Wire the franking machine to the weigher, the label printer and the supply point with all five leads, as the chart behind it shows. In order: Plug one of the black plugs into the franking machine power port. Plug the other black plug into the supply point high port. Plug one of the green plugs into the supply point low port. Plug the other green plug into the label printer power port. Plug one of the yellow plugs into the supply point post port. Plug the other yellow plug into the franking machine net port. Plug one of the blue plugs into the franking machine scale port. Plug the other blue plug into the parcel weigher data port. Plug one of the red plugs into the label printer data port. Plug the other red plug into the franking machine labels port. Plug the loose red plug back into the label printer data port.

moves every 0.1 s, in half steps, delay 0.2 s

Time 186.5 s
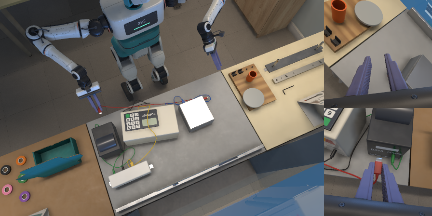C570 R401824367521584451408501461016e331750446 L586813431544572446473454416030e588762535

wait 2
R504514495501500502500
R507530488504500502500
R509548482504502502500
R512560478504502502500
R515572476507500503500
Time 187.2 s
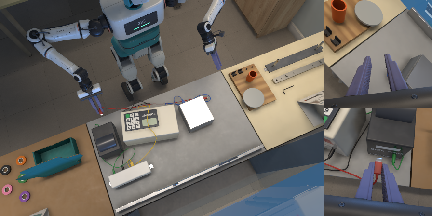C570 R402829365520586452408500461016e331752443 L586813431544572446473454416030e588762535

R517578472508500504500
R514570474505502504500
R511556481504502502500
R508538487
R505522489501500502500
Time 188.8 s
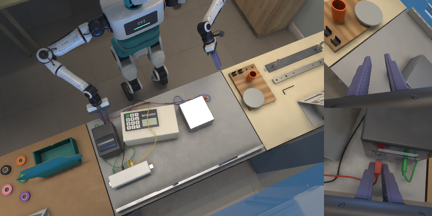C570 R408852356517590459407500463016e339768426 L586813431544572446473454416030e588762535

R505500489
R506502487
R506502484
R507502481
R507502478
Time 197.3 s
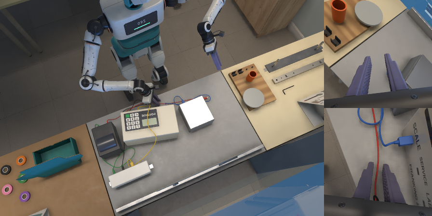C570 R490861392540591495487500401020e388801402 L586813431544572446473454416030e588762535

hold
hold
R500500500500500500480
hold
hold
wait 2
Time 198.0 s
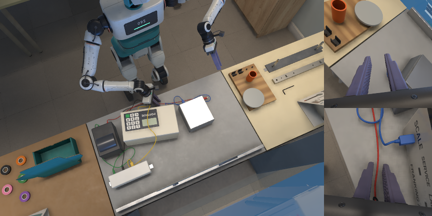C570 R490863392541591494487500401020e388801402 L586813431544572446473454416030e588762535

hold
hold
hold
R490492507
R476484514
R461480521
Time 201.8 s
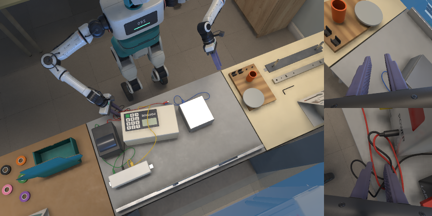C570 R426862375541591494487500401025e342775422 L586813431544572446473454416030e588762535

R508474504498498501500
R522460515496494501500
R544454526490490499500
R566458535486484500500
R586468539484480501500e526520471
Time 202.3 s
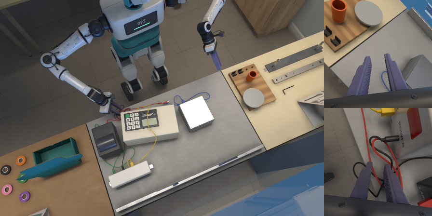C570 R428857377540591494489498401025e342774423 L586813431544572446473454416030e588762535

R598478536481478500494
R606486530483478499500
R609490526484480498500
R611492523483478497500
R618490525484476494500
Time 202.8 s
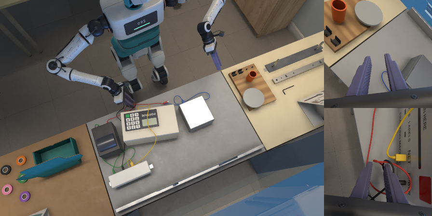C570 R451849386542590487506482402025e351781414 L586813431544572446473454416030e588762535

R619490527484478494500
R615492525484478494500
R610496521484478494500e588528473
R599502519486480493500
R580514516488484493500
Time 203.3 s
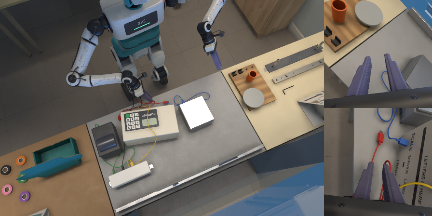C570 R481847393547586482524467409019e375794403 L586813431544572446473454416030e588762535

R553522511492490496500
R528526506
R508520502499498498500
R501510502
hold
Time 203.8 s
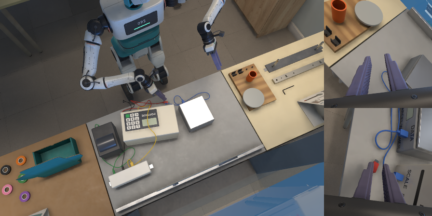C570 R500851396553583480534458416019e390800401 L586813431544572446473454416030e588762535

R500500500
hold
R500500500500500500505
R500500500503504501500
R501500502507510503500
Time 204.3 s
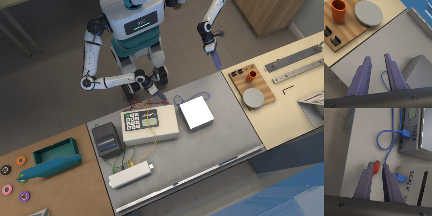C570 R500852396553582480534458416019e390801402 L586813431544572446473454416030e588762535

R505500504511520502500
R505500504517526503500
R504502507518528505500
R503502505515528504500
R503500505511522502500
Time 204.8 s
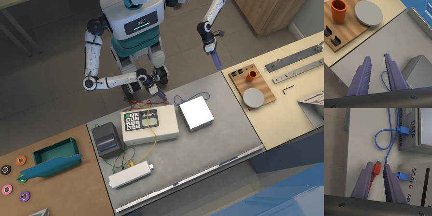C570 R501852397549585481523466409024e393802402 L586813431544572446473454416030e588762535

R502500503508514502500
R501508502506508501500
R502520499
R501528497
R498528494
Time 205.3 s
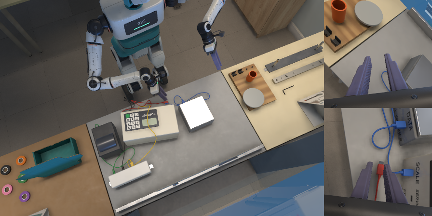C570 R502853398544588481507476403024e398804402 L586813431544572446473454416030e588762535

R501520490
R502510484
R502502484
R501500483
R500504486
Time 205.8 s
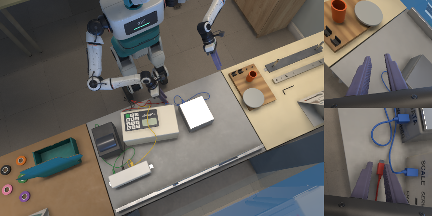C570 R502859396544588482507476403024e398806403 L586813431544572446473454416030e588762535

R501510494
R500512500
R500510500
hold
hold
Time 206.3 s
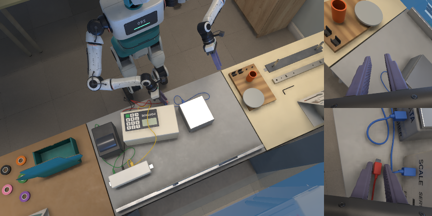C570 R502861393544588482507476403024e398806404 L586813431544572446473454416030e588762535

R500500500500500500492
hold
hold
hold
R500500500500500500497
hold
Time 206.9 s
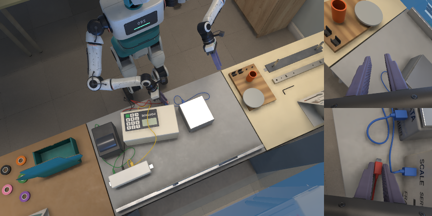C570 R502861393544588481507476403018e398806404 L586813431544572446473454416030e588762535

R499502503503500501496
R499506513516500502509
R498508526526500502490
R497510535531500503500
R498510533531500503500
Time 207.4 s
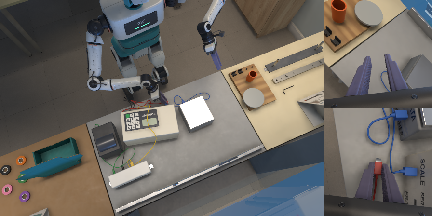C570 R502861394543589485507480402016e398806404 L586813431544572446473454416030e588762535

R500508522521498503500
R500504507507498500509
R499502503
hold
hold
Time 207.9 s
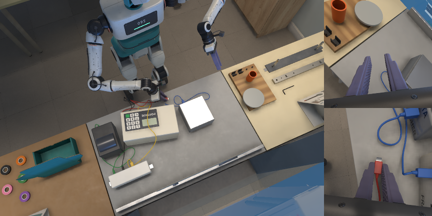C570 R502862400542591503507500400016e398806404 L586813431544572446473454416030e588762535

R500502500501500502500
hold
hold
hold
R498502501500500500492
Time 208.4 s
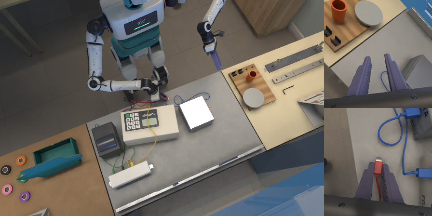C570 R502862400542591503507500400016e398806404 L586813431544572446473454416030e588762535

R498502501500500500492
R500502500500500500492
R500502500
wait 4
R494484499499506503500
R489466495502516506500
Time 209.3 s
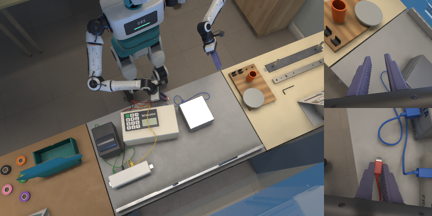C570 R502862400542591503508500400016e398806404 L586813431544572446473454416030e588762535

R480462487503532508500
R468472480504548509500
R461482473502558511500
R459486470502564511500
R456486469501568509500
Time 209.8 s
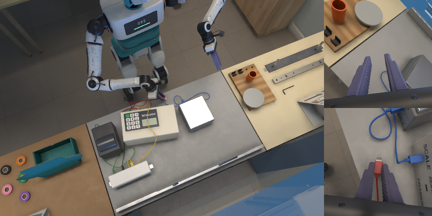C570 R497856398537593496484502401016e397804402 L586813431544572446473454416030e588762535

R456484469499568506500
R455482472497568502500
R455482472494568502500
R455482472492568498500e503496498
R456484474491566497500e498478487
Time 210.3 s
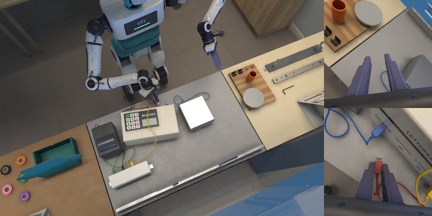C570 R485851390523595477429500430016e396805403 L586813431544572446473454416030e588762535

R462496475489556495500e493468483
R472508480489544495500e496474486
R483520485493528497500e497490495
R492524488499514498500
R497518495
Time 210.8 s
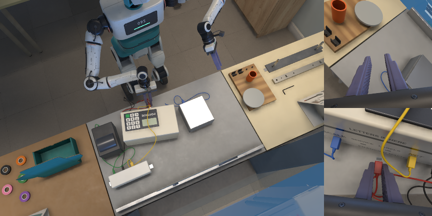C570 R474849383508591459402499478016e395800400 L586813431544572446473454416030e588762535

hold
hold
hold
hold
hold
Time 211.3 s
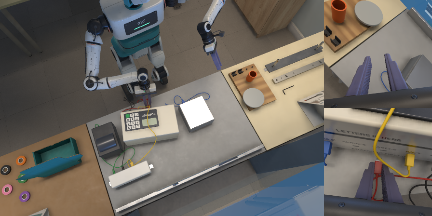C570 R473853381506591458401500484016e395800401 L586813431544572446473454416030e588762535

hold
hold
hold
hold
hold
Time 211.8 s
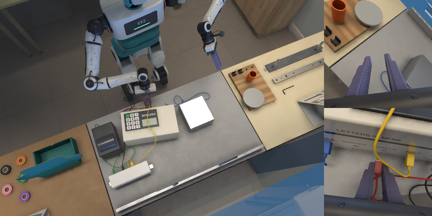C570 R473853381506591458401500484016e395800401 L586813431544572446473454416030e588762535

R499500496497500499500
R496500491
R495500489497500499500
R497500488
R497500488497502499500
R497500488
R497500488
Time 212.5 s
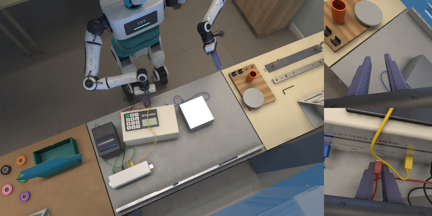C570 R473853379507590457401500484016e394800401 L586813431544572446473454416030e588762535

R499500488
R502500489
R504500488
R503500486
R503500483
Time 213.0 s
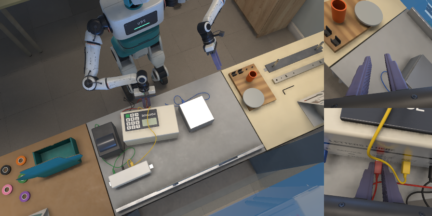C570 R472853376507590456401500485016e393800401 L586813431544572446473454416030e588762535

R503500479
R503500476
R504500473
R504500473
R501502497497500499500
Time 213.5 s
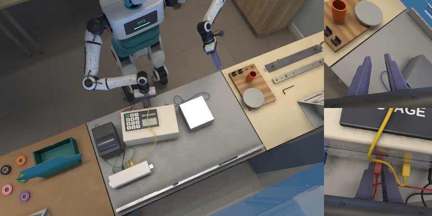C570 R472853375506590458401499484016e394799400 L586813431544572446473454416030e588762535

hold
hold
hold
hold
hold
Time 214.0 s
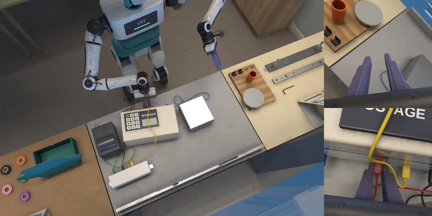C570 R473853374506590457401499484016e394799400 L586813431544572446473454416030e588762535

R500500500496500498500
R501500504
hold
hold
hold
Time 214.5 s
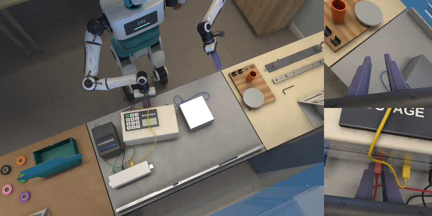C570 R473853374507589455401500485016e393800400 L586813431544572446473454416030e588762535

R501500504501500502514
hold
hold
hold
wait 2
R498498508
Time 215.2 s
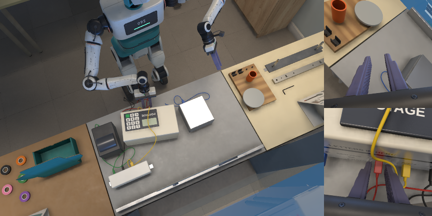C570 R473853375506589455401500485030e394800400 L586813431544572446473454416030e588762535

R495496522
R494490538
R491480552e498488494
R485466558e495464482
R477450552e493448476
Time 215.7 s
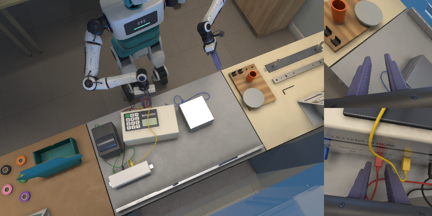C570 R472852380507589455401500485030e393800401 L586813431544572446473454416030e588762535

R461448535503500501497e476448482
R437458510
R421474492504500502500
R416484481504500502500
R419490472
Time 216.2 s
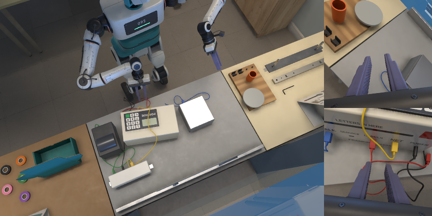C570 R462840390507589456401500484030e387789397 L586813431544572446473454416030e588762535

R426492460503500501500
R445502453
R472514451
R492518459
R498516472501500502497
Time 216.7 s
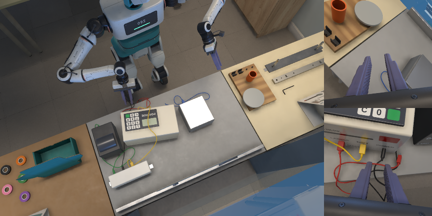C570 R442838381507591458401500484027e363781405 L586813431544572446473454416030e588762535

R500512486
R501506494
hold
hold
hold
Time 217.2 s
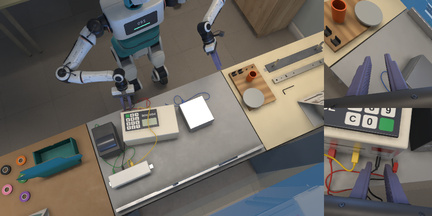C570 R441841375506591459401499484024e362782405 L586813431544572446473454416030e588762535

hold
R502522492499500498500
R502542484
R503544483
R504534485
R502526489
